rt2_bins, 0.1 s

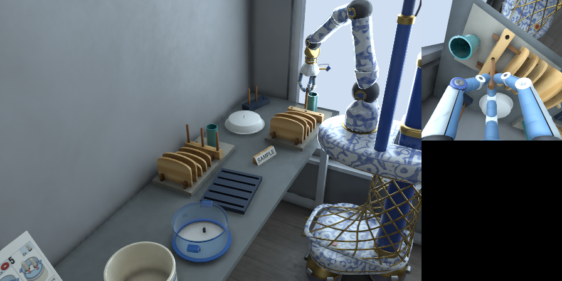R 368 -160 190, 5 -2 -100, 2 100 -2, 7, tips 0 -12 146, 10 6 145, -10 6 145. Base. Camera -242 1723 1133, 46 -71 -54, -86 -51 -5

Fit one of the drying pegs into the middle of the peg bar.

0 128 128 124 127 129 128 255 128 128 128 128 128 128 128 128 128 128 128 128
